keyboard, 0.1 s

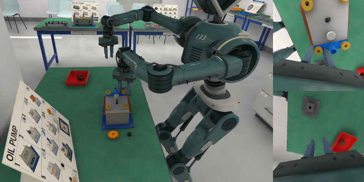R -155 434 1120, 0 100 0, -79 0 -61, 27. L -43 519 842, -1 100 1, -95 -1 30, 35. Base. Camera 638, 2 52 85, 100 -4 0

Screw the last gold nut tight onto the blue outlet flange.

-
